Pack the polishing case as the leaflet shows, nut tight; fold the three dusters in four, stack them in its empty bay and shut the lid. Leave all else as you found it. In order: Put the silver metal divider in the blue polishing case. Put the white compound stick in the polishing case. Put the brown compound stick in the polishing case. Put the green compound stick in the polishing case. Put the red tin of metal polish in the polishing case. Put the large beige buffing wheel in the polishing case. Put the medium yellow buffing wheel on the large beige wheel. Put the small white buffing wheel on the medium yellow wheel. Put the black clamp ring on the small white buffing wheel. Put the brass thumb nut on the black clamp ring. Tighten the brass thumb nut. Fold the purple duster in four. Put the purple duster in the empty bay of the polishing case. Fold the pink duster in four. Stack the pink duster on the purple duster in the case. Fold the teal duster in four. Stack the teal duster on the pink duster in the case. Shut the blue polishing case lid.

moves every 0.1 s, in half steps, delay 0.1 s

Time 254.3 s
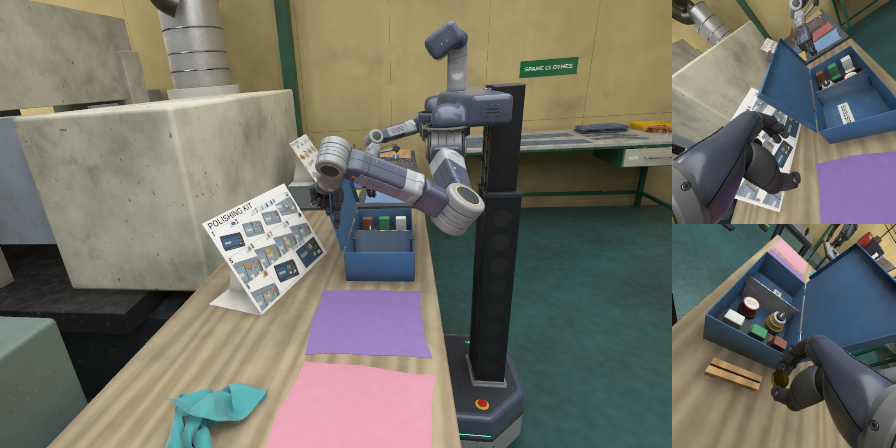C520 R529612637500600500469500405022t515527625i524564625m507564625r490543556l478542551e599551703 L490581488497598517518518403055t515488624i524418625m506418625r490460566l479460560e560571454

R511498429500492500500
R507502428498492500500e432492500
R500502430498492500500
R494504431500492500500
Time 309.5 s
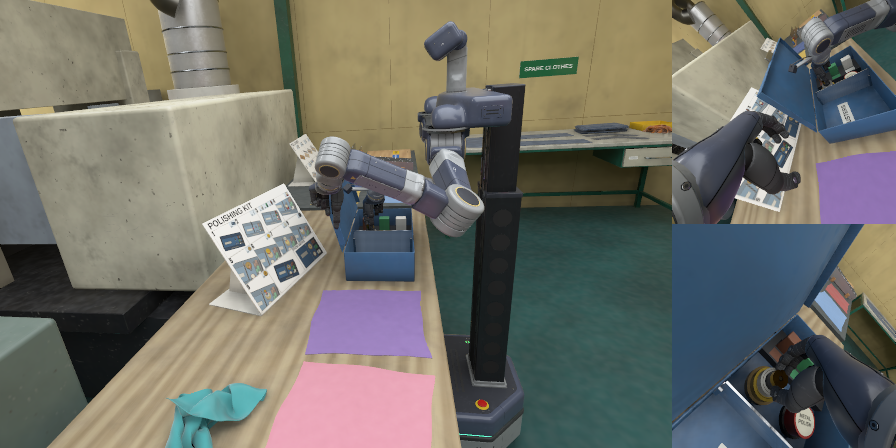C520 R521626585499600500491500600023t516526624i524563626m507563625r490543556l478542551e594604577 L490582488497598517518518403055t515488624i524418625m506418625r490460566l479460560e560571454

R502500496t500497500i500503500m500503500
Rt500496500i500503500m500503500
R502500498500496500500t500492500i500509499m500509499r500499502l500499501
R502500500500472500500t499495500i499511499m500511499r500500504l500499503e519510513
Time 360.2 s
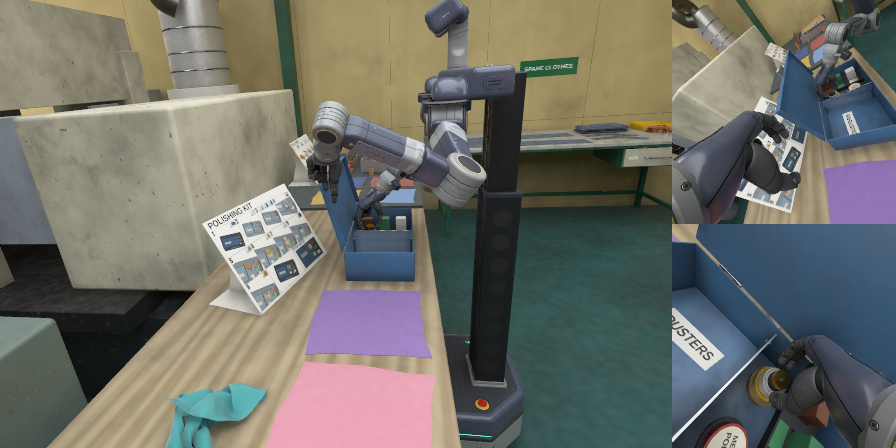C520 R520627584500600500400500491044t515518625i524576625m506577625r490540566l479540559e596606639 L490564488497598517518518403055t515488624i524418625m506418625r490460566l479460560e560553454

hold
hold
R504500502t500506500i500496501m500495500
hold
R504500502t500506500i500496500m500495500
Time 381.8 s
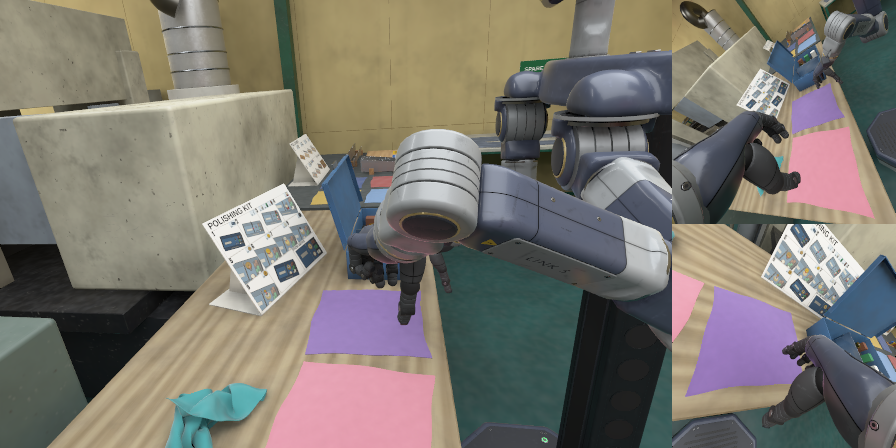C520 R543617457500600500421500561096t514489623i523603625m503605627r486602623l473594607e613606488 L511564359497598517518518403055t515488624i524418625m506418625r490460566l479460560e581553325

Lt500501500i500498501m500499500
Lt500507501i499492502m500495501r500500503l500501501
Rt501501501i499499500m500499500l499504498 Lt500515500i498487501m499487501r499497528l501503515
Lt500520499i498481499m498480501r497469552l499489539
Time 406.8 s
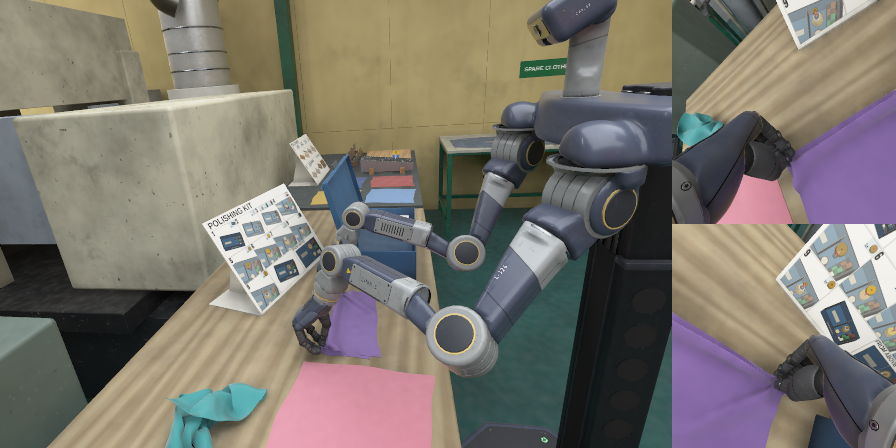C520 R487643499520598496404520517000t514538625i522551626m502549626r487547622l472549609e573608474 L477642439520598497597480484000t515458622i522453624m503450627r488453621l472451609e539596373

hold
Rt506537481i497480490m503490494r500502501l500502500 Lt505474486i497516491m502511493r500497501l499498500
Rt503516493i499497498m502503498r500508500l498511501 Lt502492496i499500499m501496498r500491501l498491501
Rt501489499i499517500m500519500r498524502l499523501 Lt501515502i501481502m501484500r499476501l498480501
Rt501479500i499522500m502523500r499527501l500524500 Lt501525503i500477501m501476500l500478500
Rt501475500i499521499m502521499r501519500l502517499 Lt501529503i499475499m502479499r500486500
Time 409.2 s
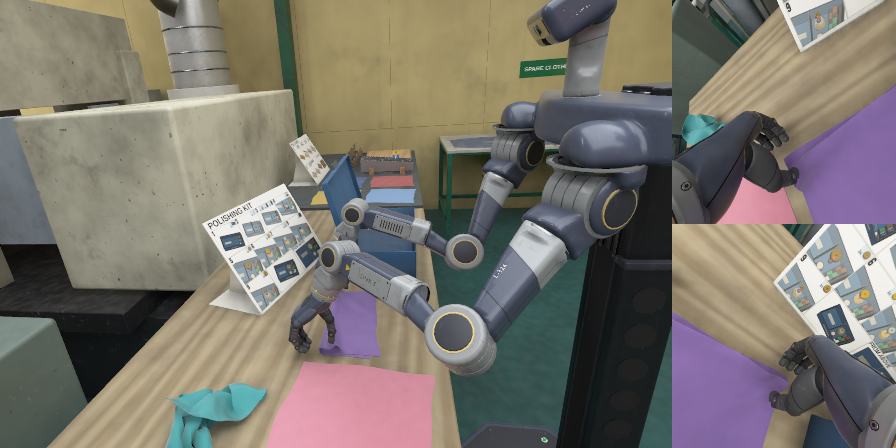C520 R487639499520598496403520516042t515518624i521575625m504575625r488576622l472578609e572607474 L476640439520598496597480483043t515482624i521424625m504424625r488424621l472423609e539595373

R514470497501496508500 L508472493502506506500
R514470497501494508500 L510472493502508506500e501492482
R516470497502494506500 L511472491502508506500
R516470497502494506500e506500492 L511472491502508506500
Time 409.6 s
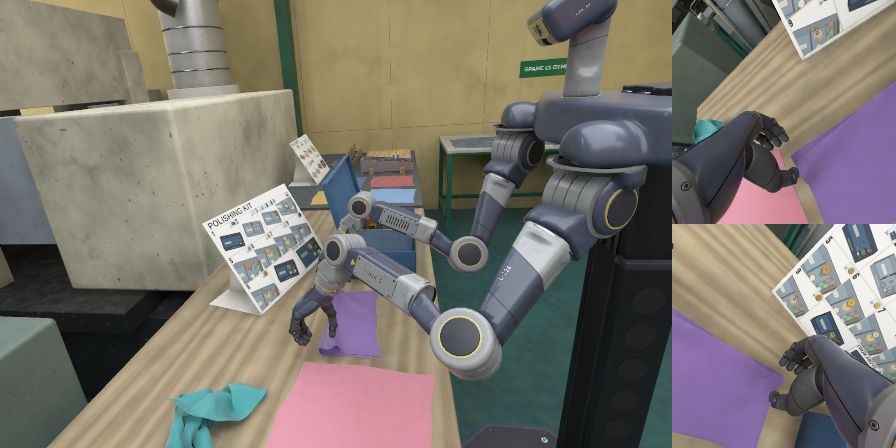C520 R489633498514599498402514513042t515518624i521575625m504575625r488576622l472578609e574609474 L478634437515599496596485478043t515482624i521424625m504424625r488424621l472423609e540594369

R518472497500494506500e508502493 L512474493502508506500
R522474497500494506500e510506497 L514474493502508506500
R524476496502492506500 L514474493502508506500
R526478496500492506500 L515474491500510506500
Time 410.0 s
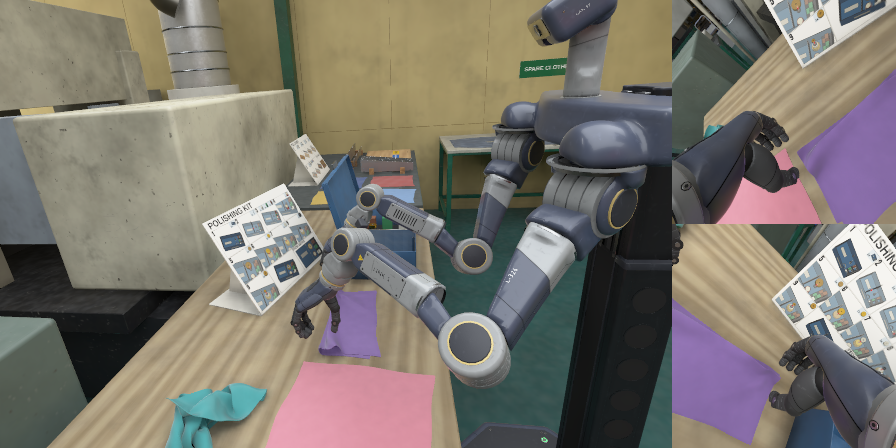C520 R493627498510600499401510509042t515518624i521575625m504575625r488576622l472578609e577610472 L480628435510599497596490473043t515482624i521424625m504424625r488424621l472423609e542594365

R526478496500492504500 L517476491502510504500
R528480496500490504500 L519478491502508504500
R528480496500490506500 L519478491502508506500
R528480496500492504500 L518478493502510506500
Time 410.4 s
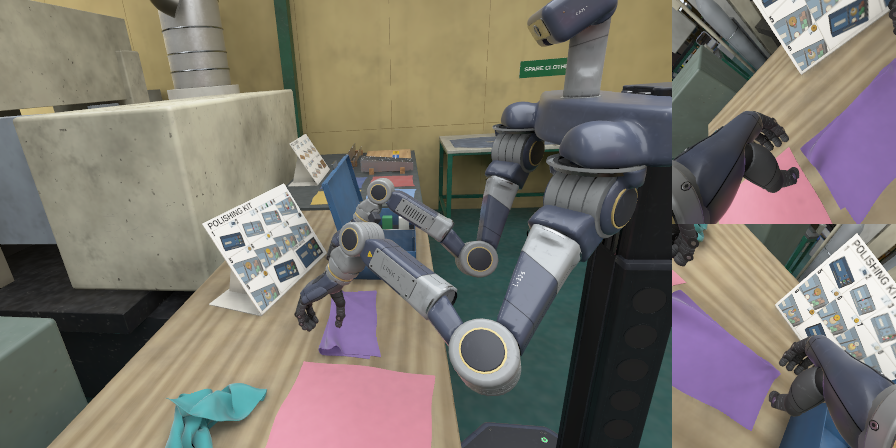C520 R498622496505600500400505502042t515518624i521575625m504575625r488576622l472578609e580612473 L483623433506600498594494466043t515482624i521424625m504424625r488424621l472423609e544594361

R526482496500492504500 L516478493502510504500
R522484495500492504500 L514482493502508504500
R520486497500494504500 L512484495502506504500
R516488497500496502500 L512486497502506502500
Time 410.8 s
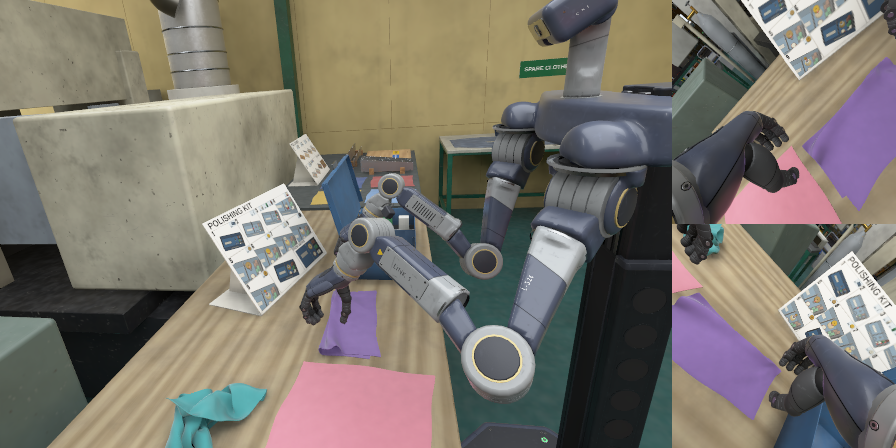C520 R503619495502600501400502496042t515518624i521575625m504575625r488576622l472578609e583614474 L486619431501600499591498460043t515482624i521424625m504424625r488424621l472423609e547595358

R514490499500498502500 L508488497
R508494501500498502500 L506494498500502500500
hold
hold
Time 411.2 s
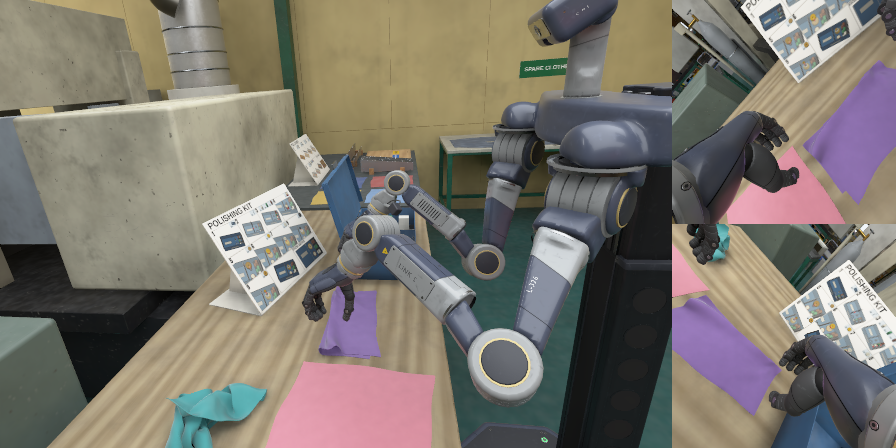C520 R506616495500600501400500493042t515518624i521575625m504575625r488576622l472578609e584614474 L487617430500600500590500457043t515482624i521424625m504424625r488424621l472423609e548595357

R504498500
R504498500 L502498500
hold
hold
hold
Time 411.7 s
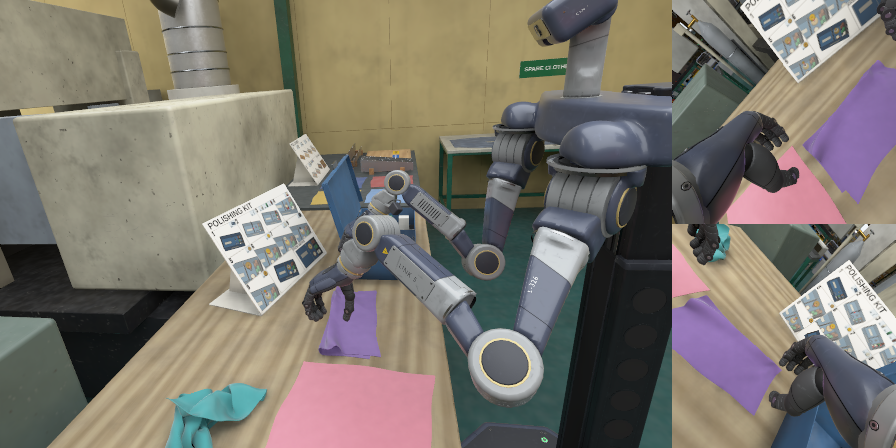C520 R506616495500600501400500493042t515518624i521575625m504575625r488576622l472578609e584614474 L487617430500600500590499457043t515482624i521424625m504424625r488424621l472423609e548595357

R500500498500496500500t500503500i500499500r500498500l500498500
R500502496500490500500t500511498i500495499m500497499
R500502494500486500500t500504500i500498500m500499500
R501502492500484500500t501512498i500493499m500496500
R499504488498480500500t500495501i500501501m500500501
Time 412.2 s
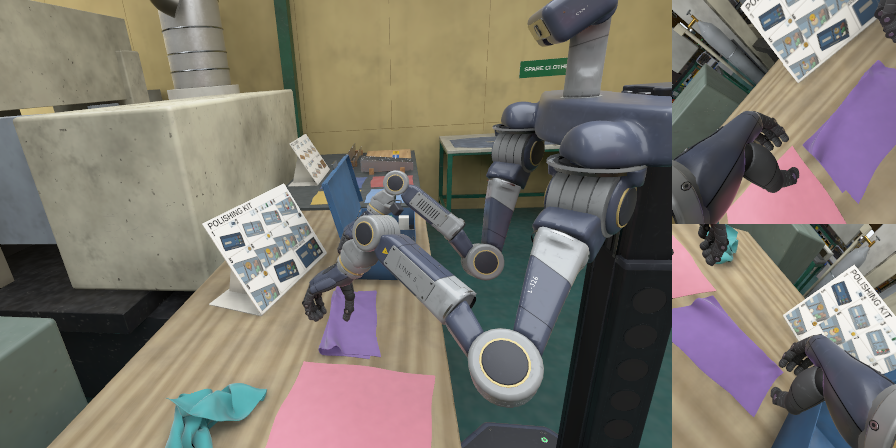C520 R506617494500600501401500487033t515525623i521572625m504574624r488574622l472576609e584614474 L487617430500600500590499457043t515482624i521424625m504424625r488424621l472423609e548595357

R499506486498476500500
R497506486500472500500
R497504486500472500500e486492497
R497504484500472500500
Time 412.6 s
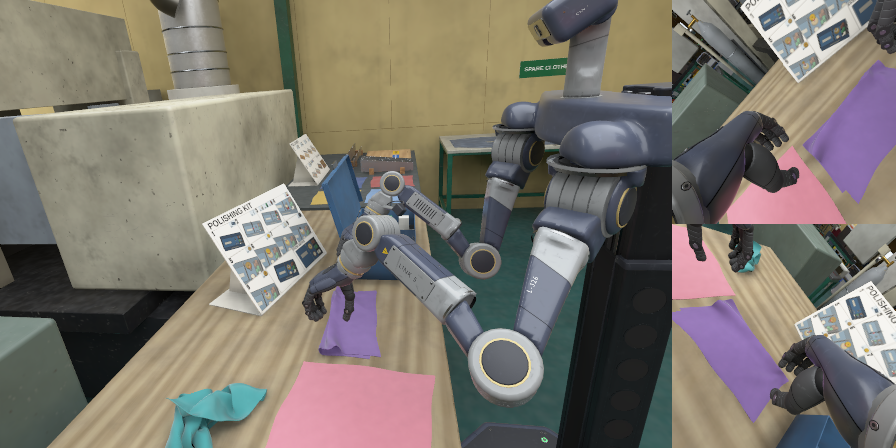C520 R505618491500600500405500469037t515522624i521573626m504573625r488574622l472576609e582614475 L487617430500600500590499457043t515482624i521424625m504424625r488424621l472423609e548595357

R497506484500470502500
R499506484498470500500
R499506484498472500500
R497506486500472500500
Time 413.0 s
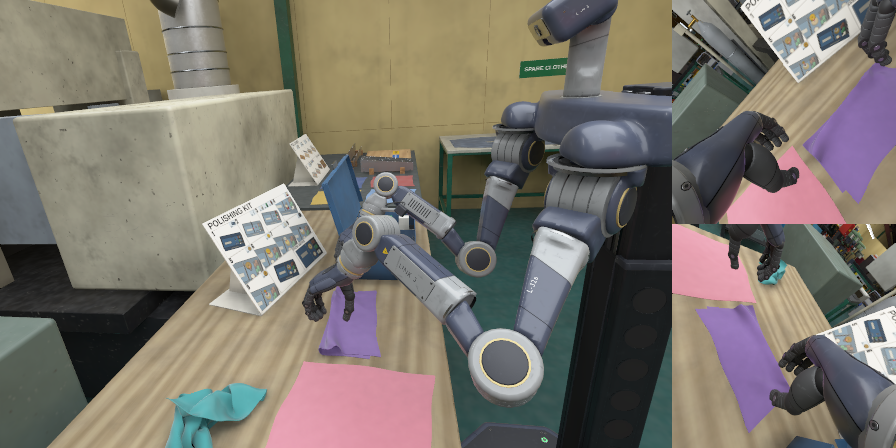C520 R504620487500600500414500449038t515521624i521573626m504574625r488574622l472576609e580613476 L487617430500600500590500457043t515482624i521424625m504424625r488424621l472423609e548595357

R497506484500470500500
R495508482498470502500
R495512482498470500500
R495514482500472500500
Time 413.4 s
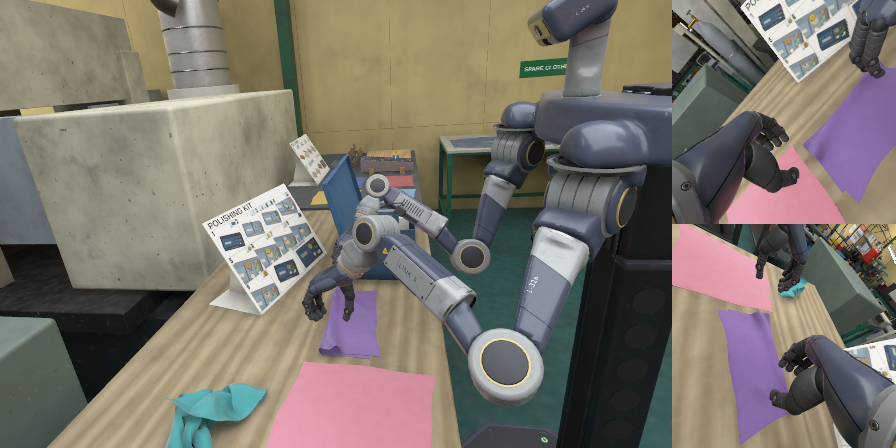C520 R502621483500600500428500431038t515521624i521573626m504574625r488574622l472576609e577611477 L487617430500600500590499457043t515482624i521424625m504424625r488424621l472423609e548595357

R493516482500472502500
R493518480498470502500
R493520480498470500500
R493520480500472500500
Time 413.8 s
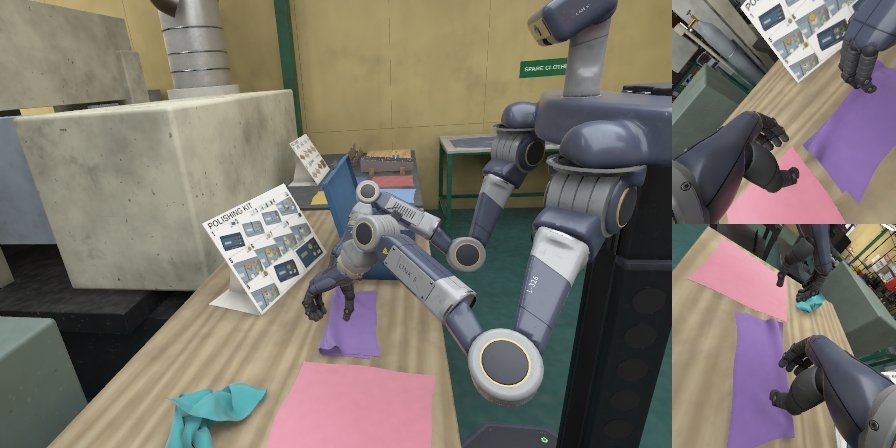C520 R501625478500600499445499417038t515521624i521573626m504574625r488574622l472576609e574610478 L487617430500600500590499457043t515482624i521424625m504424625r488424621l472423609e548595357

R491520479500472502500e482488499
R491518479498472502500
R493518480498472500500
R493518482500472500500
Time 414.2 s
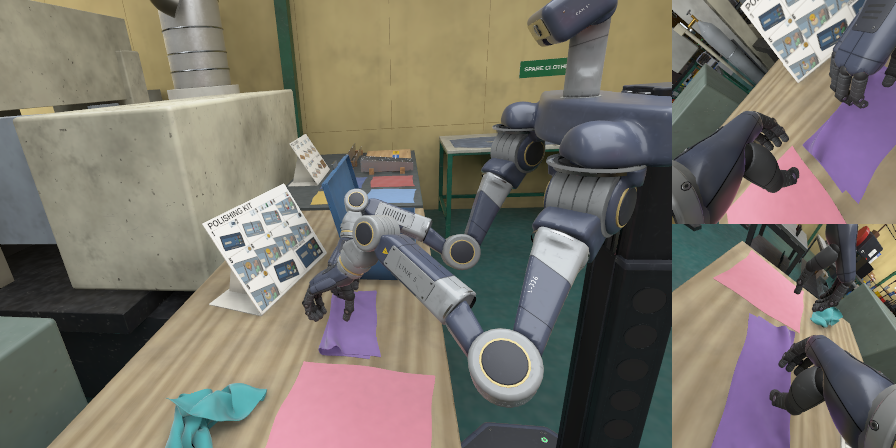C520 R498630474500600499464499407038t515521624i521573626m504574625r488574622l472576609e570608478 L487617430500600500590499457043t515482624i521424625m504424625r488424621l472423609e548595357

R493518484500474502500
R495522486498480502500
R497528490498486502500
R499528492498492500500
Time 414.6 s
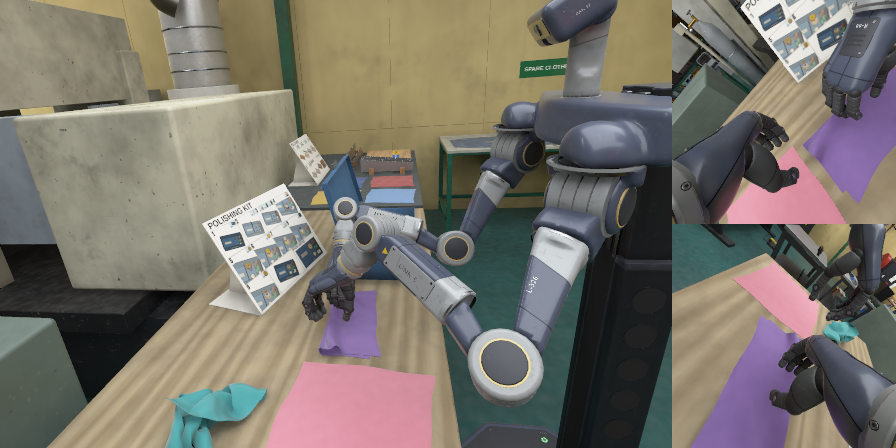C520 R497635470500600498483498402038t515521624i521573626m504574625r488574622l472576609e567606480 L487617430500600500590499457043t515482624i521424625m504424625r488424621l472423609e548595357

R500524494500494500500
R500512498
hold
hold
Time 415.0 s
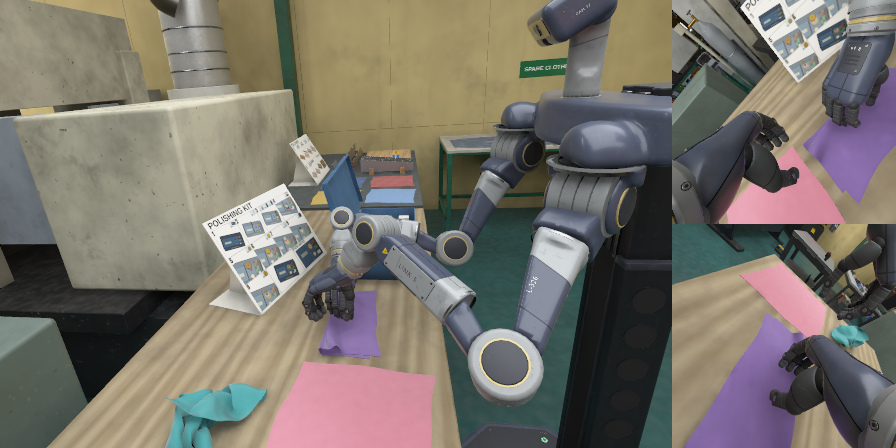C520 R496640468500600498488498401038t515521624i521573626m504574625r488574622l472576609e567606480 L487617430500600500590499457043t515482624i521424625m504424625r488424621l472423609e548595357

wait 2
R502504502
R502508502
R502510502
R502512500
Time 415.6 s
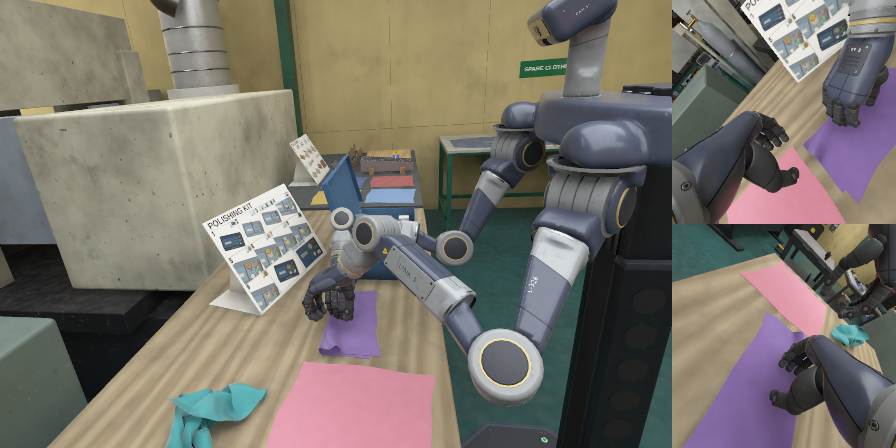C520 R496641468500600498488498401038t515521624i521573626m504574625r488574622l472576609e567606480 L487617430500600500590499457043t515482624i521424625m504424625r488424621l472423609e548595357

R504514500
R504514502
R502510502498502502500
R502506502
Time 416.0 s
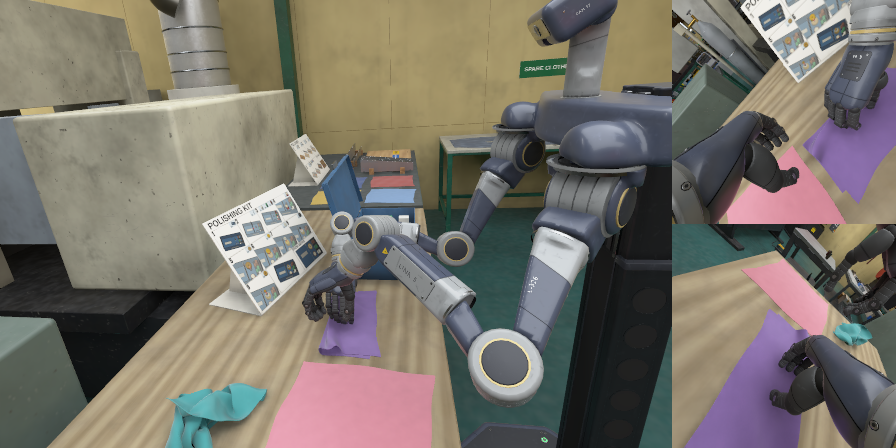C520 R496644468500600498488498401038t515521624i521573626m504574625r488574622l472576609e568607481 L487617430500600500590499457043t515482624i521424625m504424625r488424621l472423609e548595357

R502504500500500500500
hold
hold
hold
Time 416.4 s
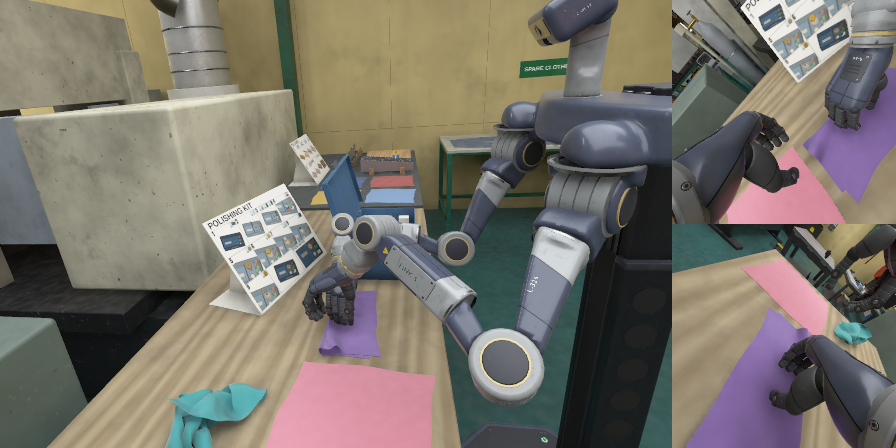C520 R496644468500600498487498401038t515520624i521573626m504574625r488574622l472576609e568607481 L487617430500600500590500457043t515482624i521424625m504424625r488424621l472423609e548595357

hold
Rt499504500i500494500m500495500r500495500l500494500
hold
Ri500494500m500495500r500495500
Rt500504500i500494500m500495500r500495500l500495500
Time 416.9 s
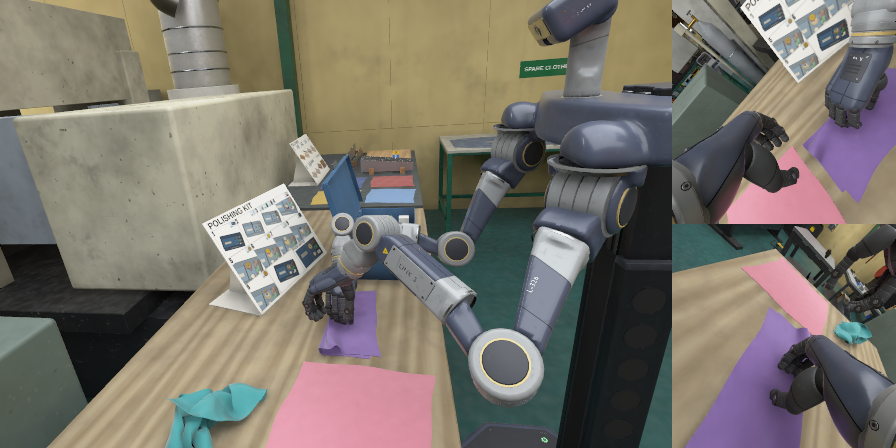C520 R496644469500600498487498401032t515522624i521568626m504569625r488569622l472571609e568607481 L487617430500600500590500457043t515482624i521424625m504424625r488424621l472423609e548595357

Rt500504500i500494500m500495500r500495500l500495500
Rt500504500i500493500m500495500r500495500l500495500
Rt500505500i500493500m500494500r500495500l500495500
Rt500505500i500493500m500495500r500495500l500495500
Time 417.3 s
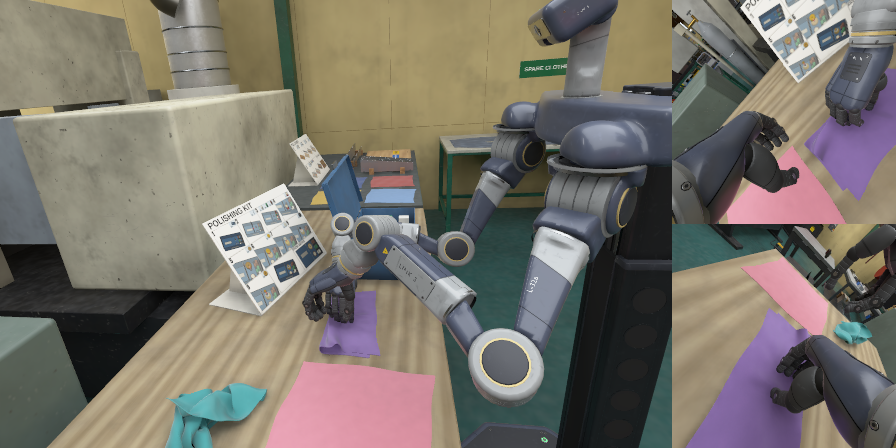C520 R496644469500600498487498401024t515524624i521561626m504564626r488564622l472565609e568607481 L487617430500600500590500457043t515482624i521424625m504424625r488424621l472423609e548595357

Rt500506500i500492499m500494500r500495500l501495500
Rt500507500i500491499m500494500r500495500l501495500
Rt500503500i500491499m500494500r500495500l500495500
Ri500494499m500494500r500494500l500495500
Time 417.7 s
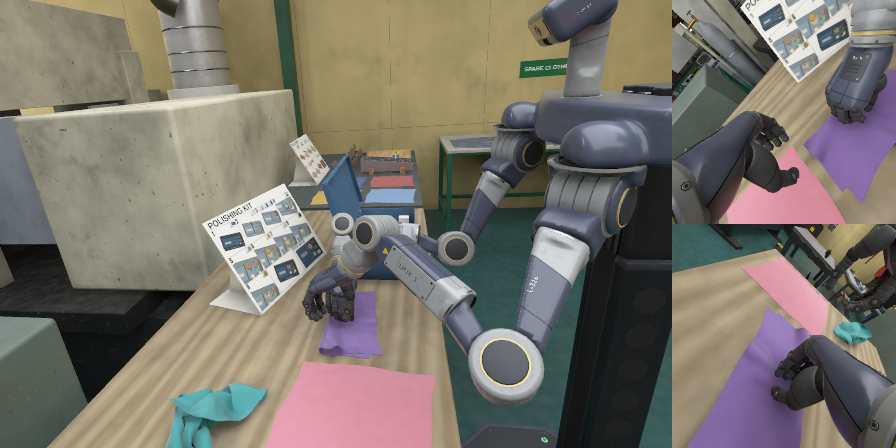C520 R496644469500600498487498401012t515528625i521553626m504557626r488558622l473559609e568607481 L487617430500600500590500457043t515482624i521424625m504424625r488424621l472423609e548595357

R504504500i500494498m500494499r500494500l500495500
Rm500494500r500494500l500495500
Rm500494500r500494500l500495500
Rt501512498i500499500m500499499l500495500
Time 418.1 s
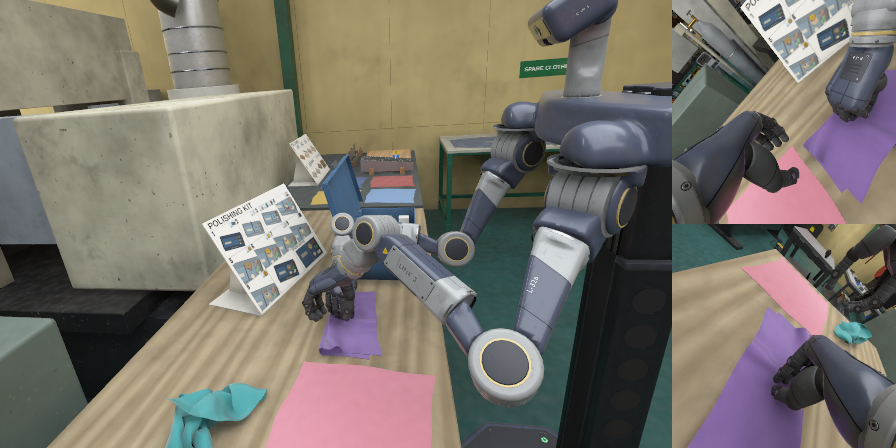C520 R496644469500600498487498401004t515528625i521543623m504550626r488551622l472553609e568607481 L487617430500600500590500457043t515482624i521424625m504424625r488424621l472423609e548595357

Rt502527491i499493496m500495496
Rt505539483i498486492m501492494
Rt505536481i497483490m501492495
Rt506531484i497482490
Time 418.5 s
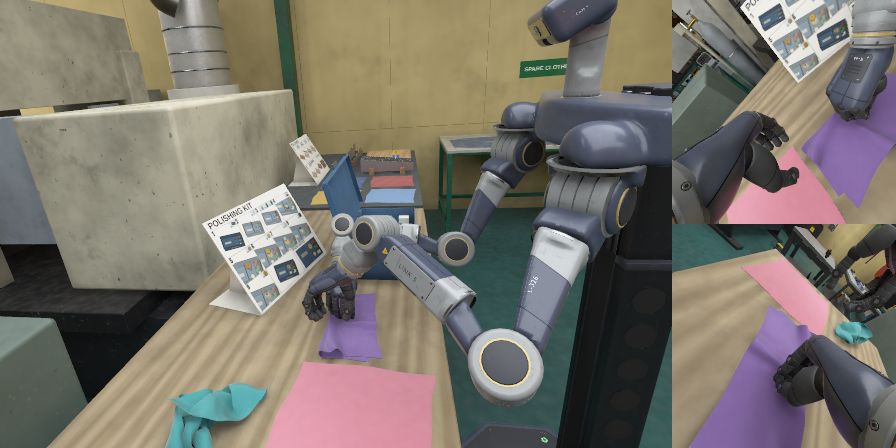C520 R496645469500600498487498401000t513540622i521545624m505545623r488547622l472549609e568607481 L487617430500600500590499457043t515482624i521424625m504424625r488424621l472423609e548595357

hold
Rm499493496
Rt506529484m499492496
R502496500
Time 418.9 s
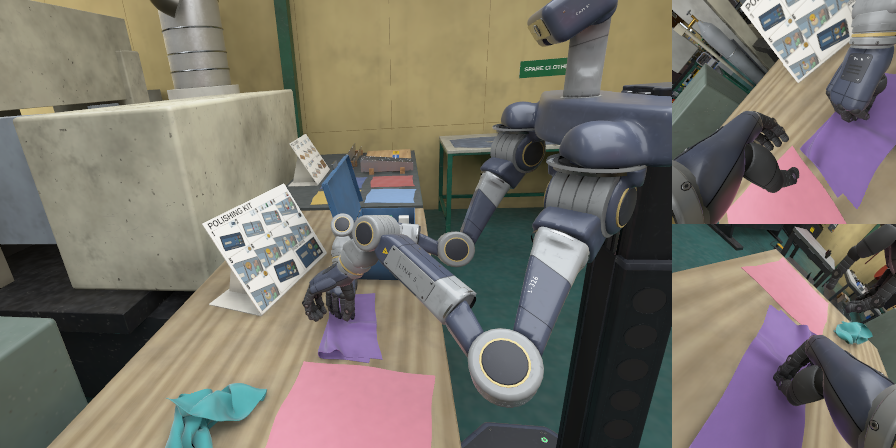C520 R496645469500600497487497401000t513542622i521546624m504546623r488547622l472549609e568607481 L487617430500600500590499457043t515482624i521424625m504424625r488424621l472423609e548595357

R502490500
R502486500t507528484m502492496
R502484502
R502488502
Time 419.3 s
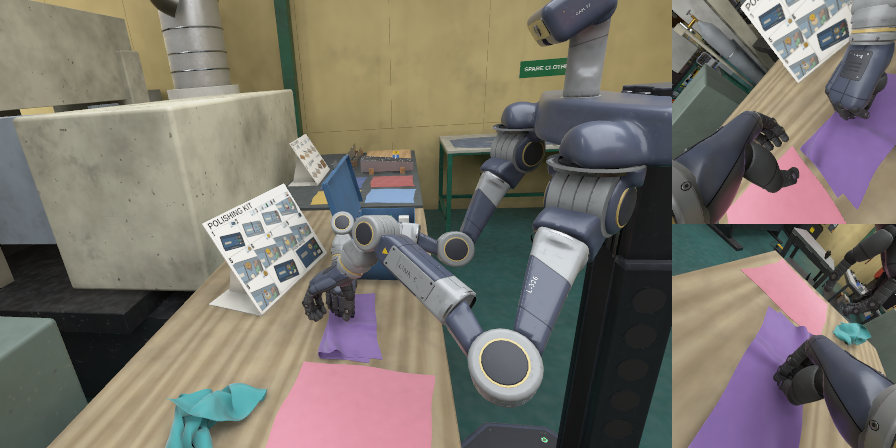C520 R496643468500600497487498401000t513543621i521546624m505547624r488547622l472549609e568607481 L487617430500600500590499457043t515482624i521424625m504424625r488424621l472423609e548595357

Ri497480489
R502498500t504522488i498487493m497496496r500504500l500504500
Rt502514493i499492496m497498498
Rt501506497i500497498m497501499
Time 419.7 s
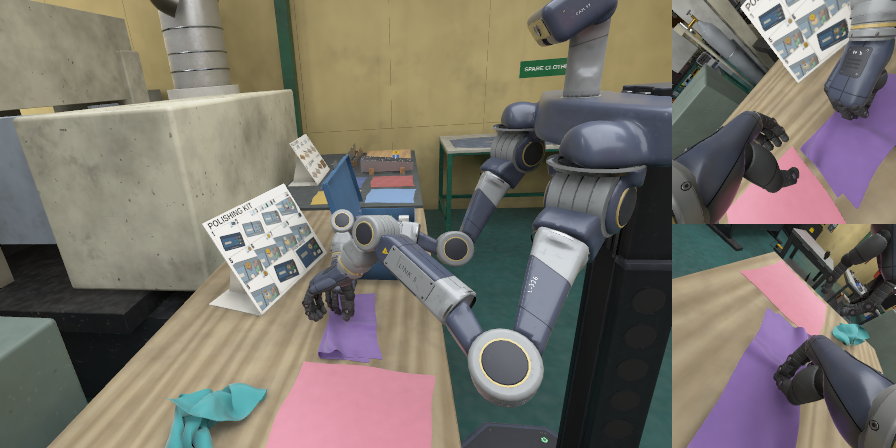C520 R496642468500600497487497401000t514543621i521548625m505547624r488549622l472550609e568607481 L487617430500600500590499457043t515482624i521424625m504424625r488424621l472423609e548595357

Rt501501499i501500500m499504501r499504500l500504501
Rt500487502i501513503m499514503r499512501l498513502
R502500498t500471503i501530503m499531503r500523501l498523502
Rt500467502i500534501m500531501r500525500l500525500
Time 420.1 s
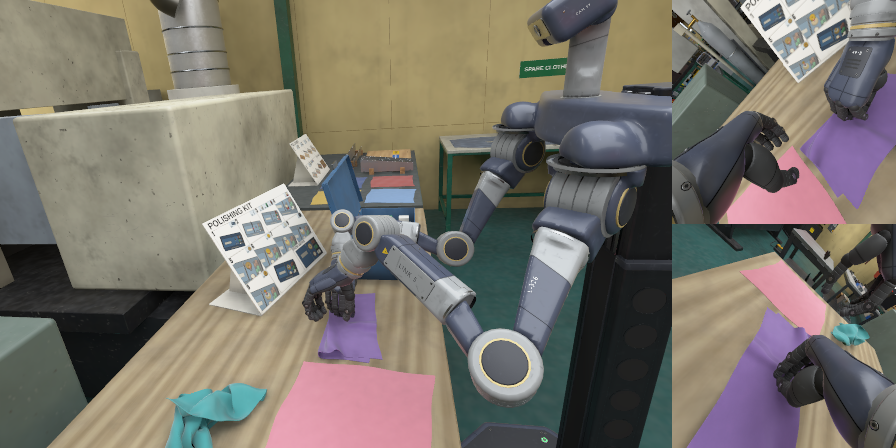C520 R496642468500600497487497401003t514538622i523554626m503556626r487558622l471560611e568607481 L487617430500600500590499457043t515482624i521424625m504424625r488424621l472423609e548595357

R502498496t500476501i500524499m501521499r501517499l501518499
R502498496i498511498m501510499r500511499l501511498
R500498496502500500500t501497500r500507499l501507499
R500498494l501504499
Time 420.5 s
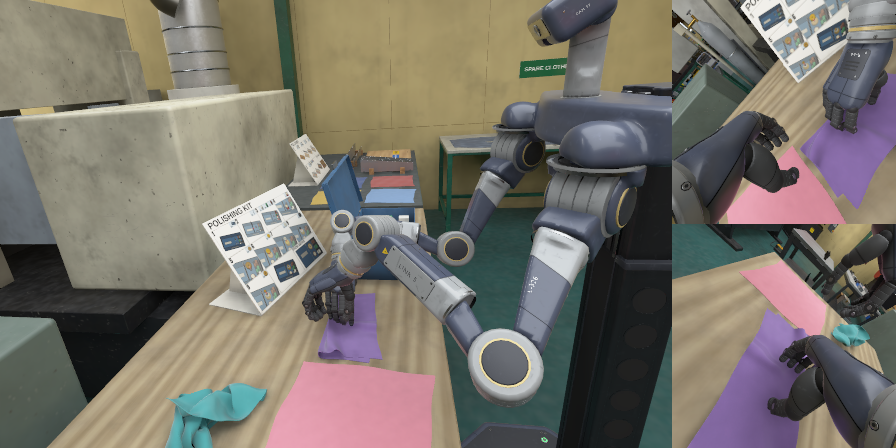C520 R496642467500600498487498401060t514509624i522584626m504583626r487580622l471583610e568607480 L487617430500600500590499457043t515482624i521424625m504424625r488424621l472423609e548595357

R500498494m500500499
R502500496
R502500496t500501501i500499500
R502498496
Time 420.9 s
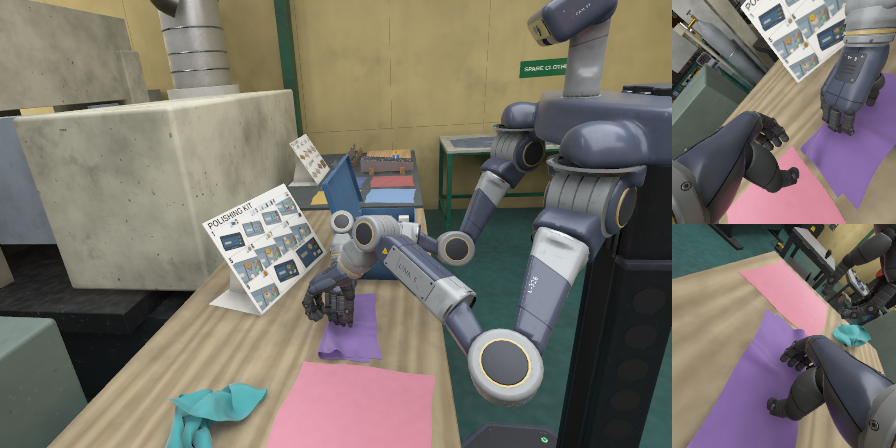C520 R495642466500600498487498401060t515509624i521584626m504584625r487584621l472586609e568607480 L487617430500600500590499457043t515482624i521424625m504424625r488424621l472423609e548595357

hold
R500498498
R500500500502500500500
R502500500
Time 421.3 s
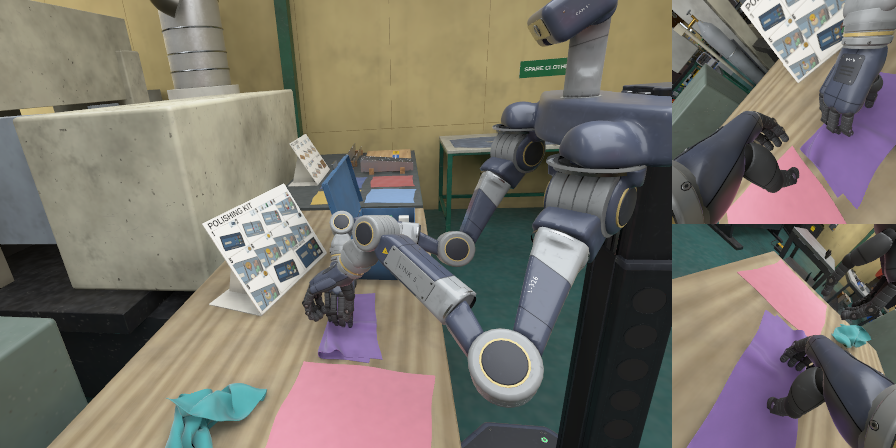C520 R495642465500600499487499401059t515510625i521584626m504584625r487584621l472586609e568606480 L487617430500600500590499457043t515482624i521424625m504424625r488424621l472423609e548595357

hold
hold
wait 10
R502504502
R502510502
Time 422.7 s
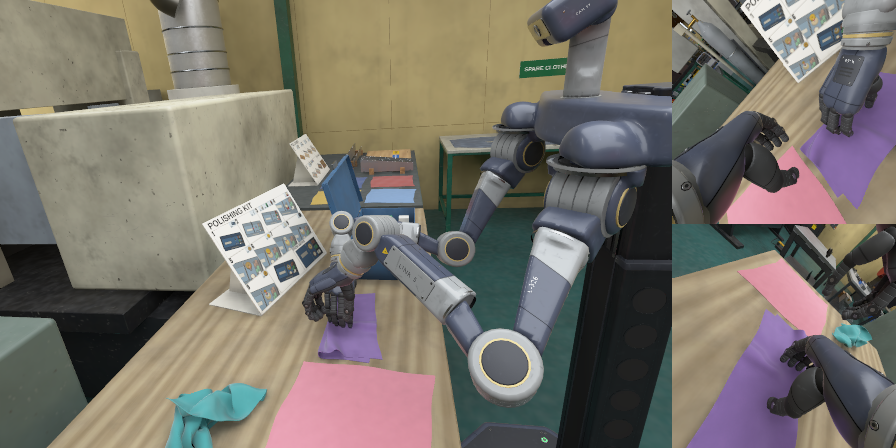C520 R495642465500600499487499401059t515510625i521584626m504584625r487584621l472586609e568606480 L487617430500600500590499457043t515482624i521424625m504424625r488424621l472423609e548595357

R504514502
R504514502
R502508502
hold
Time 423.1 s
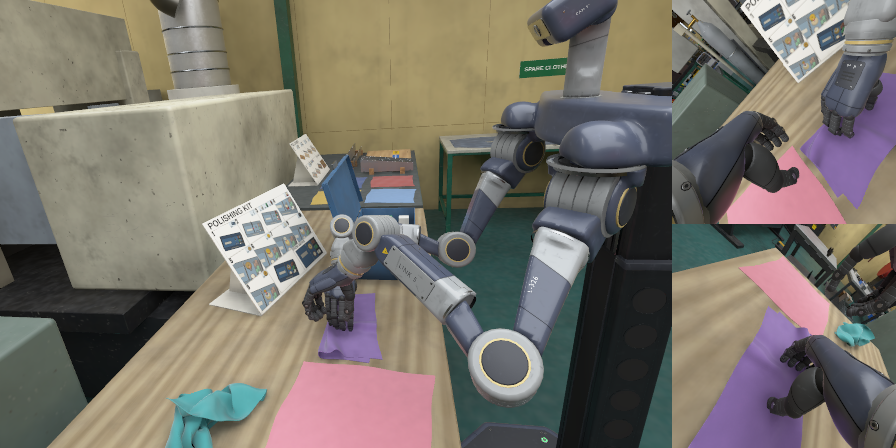C520 R495644465500600499487499401059t515510625i521583626m504584625r487584621l472586609e568607480 L487617430500600500590500457043t515482624i521424625m504424625r488424621l472423609e548595357

Ri499500499
Rt501500500
hold
Rm501500500
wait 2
Rt500505500i501494501m500495501r500495500l500495500
Rm500495500
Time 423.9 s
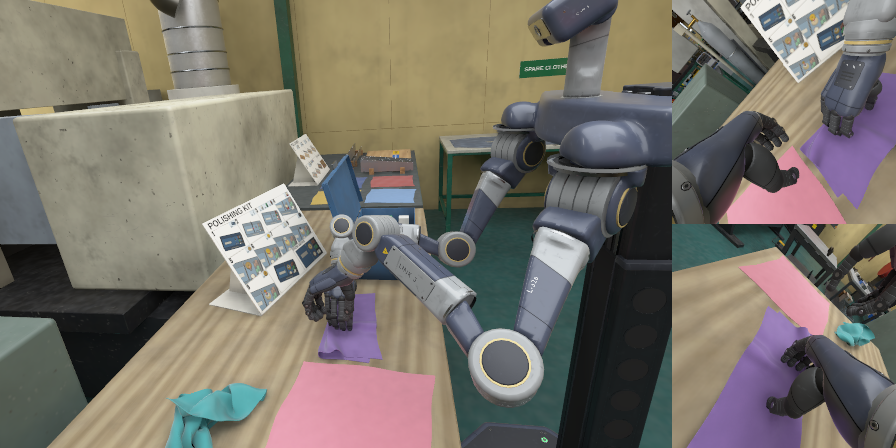C520 R495644465500600500487500401058t515510625i521583625m505584625r487584621l472585609e568607480 L487617430500600500590499457043t515482624i521424625m504424625r488424621l472423609e548595357

Ri500495500r500495500
Rt500505500i500495500m499495500r500495500l500496500
Ri500494500m499495500r500495500l500495500
Rm500495500r500495500
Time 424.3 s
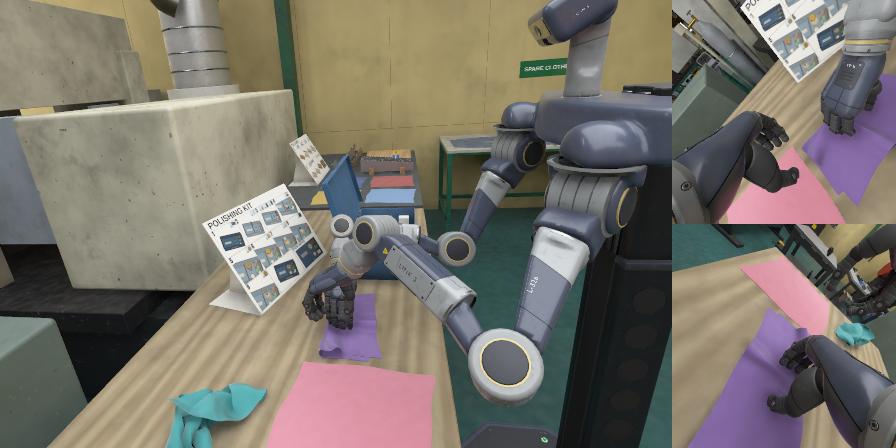C520 R495644465500600500487500401049t515513625i521577626m504578625r487577621l472579609e568607480 L487617430500600500590500457043t515482624i521424625m504424625r488424621l472423609e548595357

Rt500505500i500494500m500495500r500495500l500495500
Rt500505500i500493500m500495500r500495500l500495500
Rt500505500i500493500m500495500r500495500l500495500
Rt500506500i500493500m500495500r500495500l500495500
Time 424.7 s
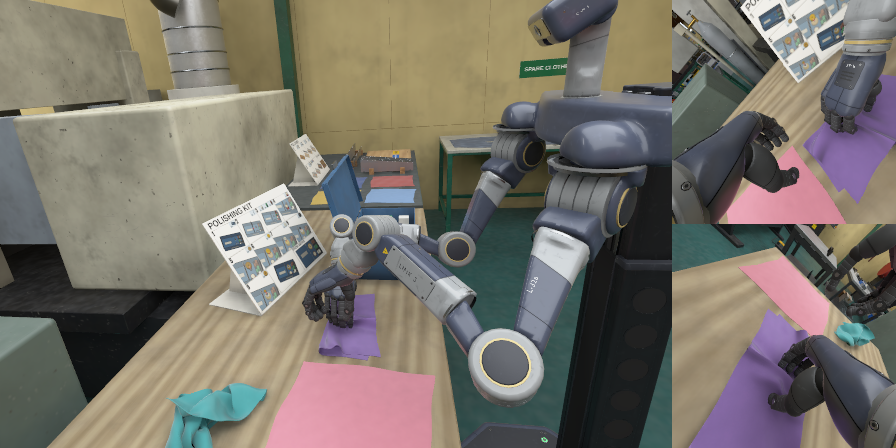C520 R495644465500600499487499401040t515516625i521570626m504572625r487571621l472573609e568607480 L487617430500600500590500457043t515482624i521424625m504424625r488424621l472423609e548595357

Rt500506500i500493499m500495500r500495500l500495500
Rt500506500i500492499m500495500r500495500l501495500
Rt500507500i500493500m500495500r500495500l501494500
Rt500507500i500495500m500495500r500495500l500494500
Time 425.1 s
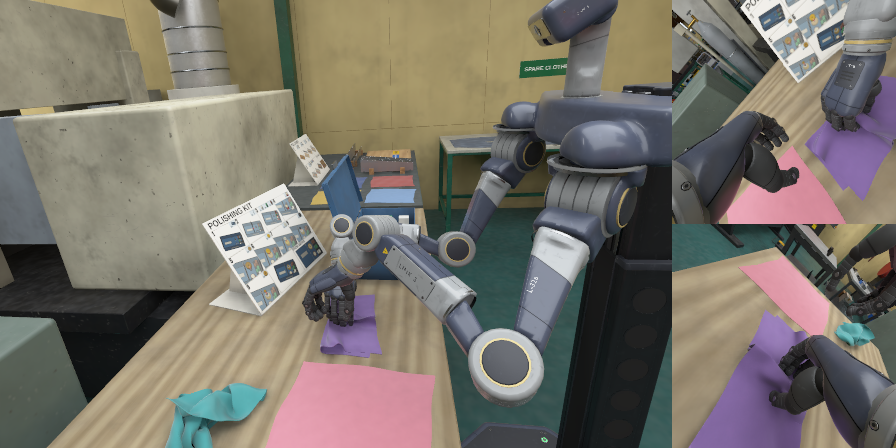C520 R495644466500600500487500401029t515520625i521562625m504566625r487565621l472567609e568607480 L487617430500600500590500457043t515482624i521424625m504424625r488424621l472423609e548595357

R504504500498498500500t500508499i500495500m500495500r500495500l500495500
Rt500508499i500493499m500495500r500495500l500495500
Rt500508500i500494500m500495500r500495500l500494500
R502504500t500506500i500494500m500495500r500495500l500494500
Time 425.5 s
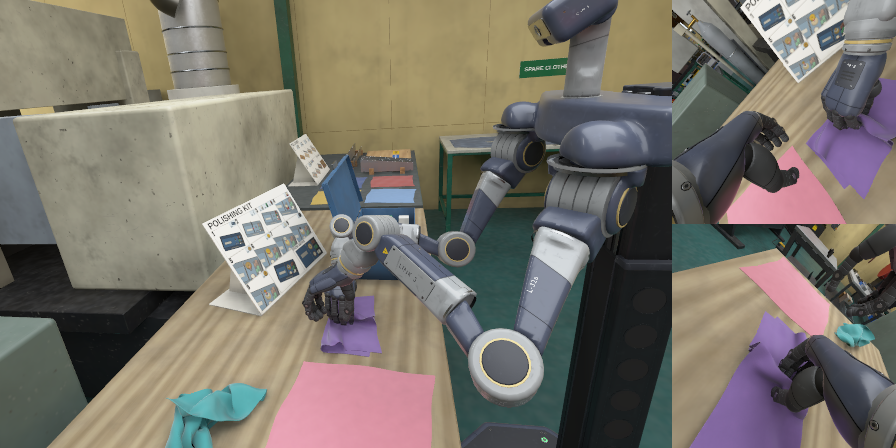C520 R495644465500600499488499401016t515527624i521556625m504560625r487559621l472560609e568607480 L487617430500600500590499457043t515482624i521424625m504424625r488424621l472423609e548595357

Rt500506500i500495500m500495500r500495500l500494500
Rt500507500i500493499m500495500r500495500l500494500
Rt500507500m500495500r500495500l500494500
Rm500495500r500495500
